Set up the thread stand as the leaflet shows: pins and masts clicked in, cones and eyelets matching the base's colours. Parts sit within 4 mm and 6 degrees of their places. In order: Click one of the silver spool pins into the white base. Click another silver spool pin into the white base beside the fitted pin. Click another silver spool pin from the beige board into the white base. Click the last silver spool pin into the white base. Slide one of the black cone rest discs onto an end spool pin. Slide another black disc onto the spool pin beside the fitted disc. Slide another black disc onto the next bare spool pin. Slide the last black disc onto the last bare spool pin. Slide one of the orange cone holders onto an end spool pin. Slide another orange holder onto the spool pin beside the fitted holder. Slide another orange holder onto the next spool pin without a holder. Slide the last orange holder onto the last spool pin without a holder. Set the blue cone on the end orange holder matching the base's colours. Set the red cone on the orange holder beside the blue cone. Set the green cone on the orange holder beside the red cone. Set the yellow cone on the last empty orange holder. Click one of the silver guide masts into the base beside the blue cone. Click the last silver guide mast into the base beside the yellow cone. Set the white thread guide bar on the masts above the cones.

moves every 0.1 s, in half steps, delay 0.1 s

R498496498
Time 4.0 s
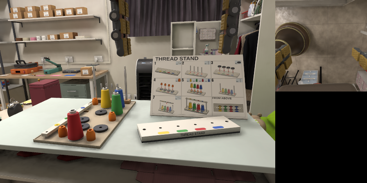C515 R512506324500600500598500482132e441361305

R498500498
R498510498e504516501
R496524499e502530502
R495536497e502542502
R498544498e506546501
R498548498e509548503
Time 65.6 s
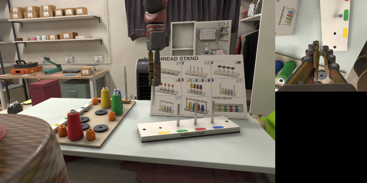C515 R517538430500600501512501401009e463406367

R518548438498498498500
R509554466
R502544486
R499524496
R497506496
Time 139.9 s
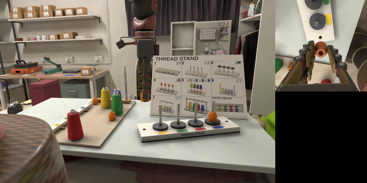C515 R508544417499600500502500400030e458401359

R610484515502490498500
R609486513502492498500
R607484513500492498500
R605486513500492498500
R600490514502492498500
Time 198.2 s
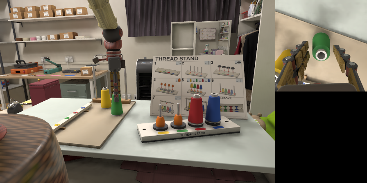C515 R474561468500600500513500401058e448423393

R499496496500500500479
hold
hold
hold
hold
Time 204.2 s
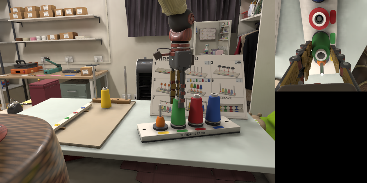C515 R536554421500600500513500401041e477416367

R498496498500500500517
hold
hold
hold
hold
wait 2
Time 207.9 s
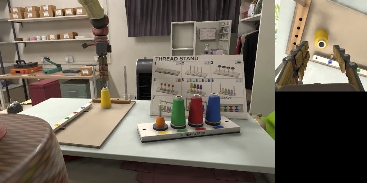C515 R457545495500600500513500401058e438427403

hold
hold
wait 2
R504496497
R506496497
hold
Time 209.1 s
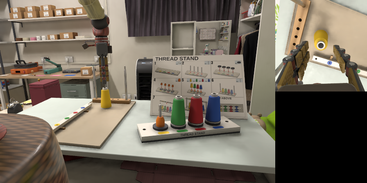C515 R458545494500600500513500401058e439427402

R500526498
R500534498
R501538496
R501540496
R501536496
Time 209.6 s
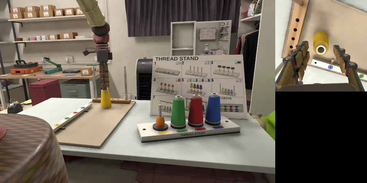C515 R457554494500600500513500401058e439431405

R501528496
R502518498
R502506498
hold
hold
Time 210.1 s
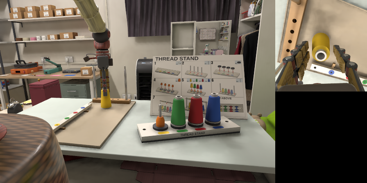C515 R458560494500600500513500401058e440435407

R500496498500500500479
R500498498
hold
hold
hold
hold
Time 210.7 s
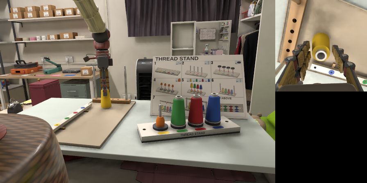C515 R457561494500600500513500401048e440435407

hold
hold
R502496498500500500495
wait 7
R503478495
R507458491
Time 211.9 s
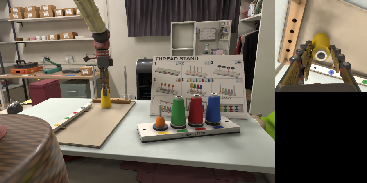C515 R457561494500600500513500401041e440435407

R520446472
R537448452
R552454435
R561460425500500500500
R566466420
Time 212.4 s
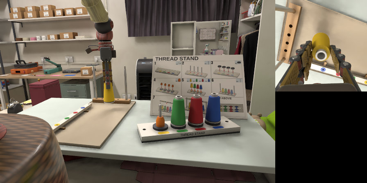C515 R464549485500600500513500401041e442424398

R566466420
R564466419
R564464419
R564464419
R564466421
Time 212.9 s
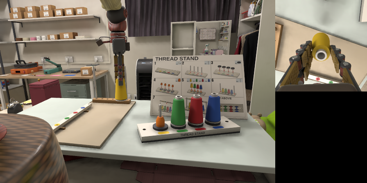C515 R482541464500600501513501401041e449412383

R564466421
R564466421
R564464419
R562464419
R562464421
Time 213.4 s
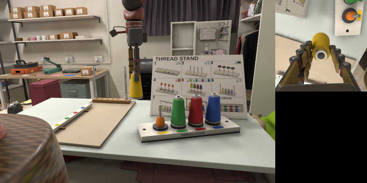C515 R499533443500600501513501401041e454403369

R562466421
R561470423
R554478433
R540498449
R523518468
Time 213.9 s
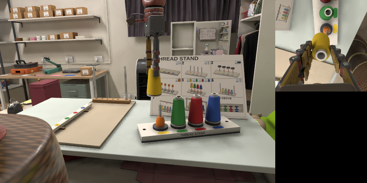C515 R516525422500600501513501401041e457398357

R510526484
R501518494
R497506496
hold
R498494498
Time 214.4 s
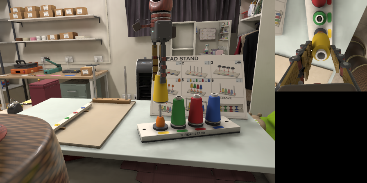C515 R519531418500600500513500401041e460400356

hold
hold
hold
R496496499
R494496499
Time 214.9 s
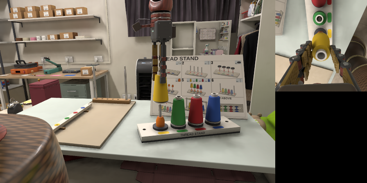C515 R519530418500600500513500401041e460400357

hold
hold
hold
R498512500
R500532500
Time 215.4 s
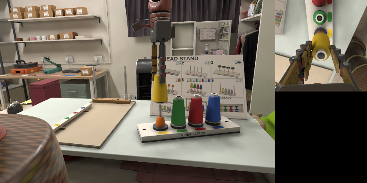C515 R519531418500600500513500401041e460400357

R498552500
R498560500
R498554498
R497542496
R497532496
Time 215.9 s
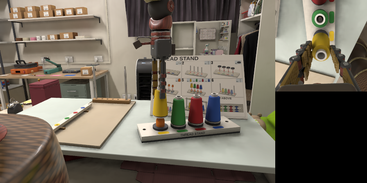C515 R519545419500600500513500401041e465406362

R495532497
R498530498
R498526500
R498512498
hold
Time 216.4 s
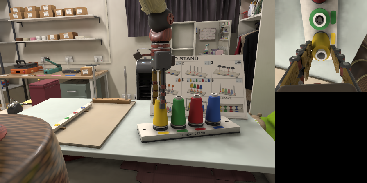C515 R519554419500600500513500401041e468410365

R497496496
hold
R498498500500500500517
hold
hold
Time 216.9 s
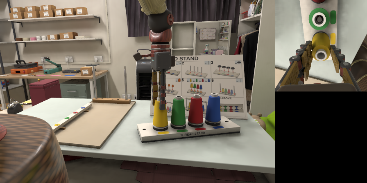C515 R519554419500600500513500401041e468410365

hold
hold
hold
hold
hold
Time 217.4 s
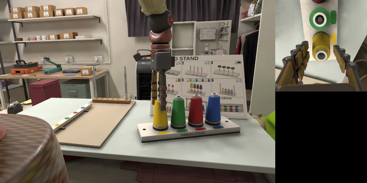C515 R519554419500600500513500401058e468411365

R498492498
R498476498
R496454501
R492428511
R486412527500500500470
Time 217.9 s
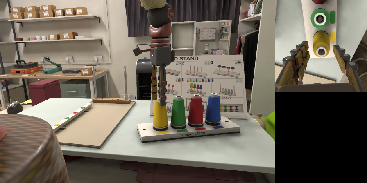C515 R519548419500600500513500401058e466408363

R475416549500502500500
R466430568
R459450584500504500500
R456464592500504502500
R454474594500504502500
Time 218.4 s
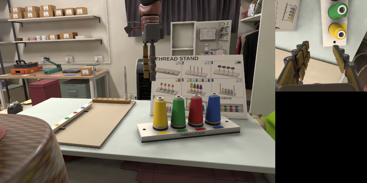C515 R511530436501600500511500401052e459403365

R454474594502506500500
R452474593502506500500
R452474593502504500500
R453476595502504502500
R454476594502504502500
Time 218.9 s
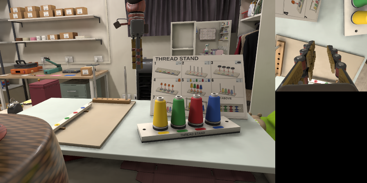C515 R499524462501600500507499400028e455408377

R454474594502504500500
R454476592500504500500
R456478590502504500500
R459484584502504500500
R469504562
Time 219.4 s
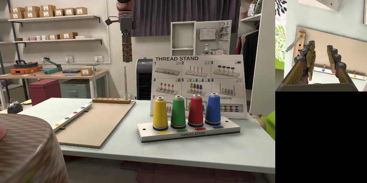C515 R487519488500600499503499400028e451417392

R482524537
R490528516
R498518502
hold
R501500496
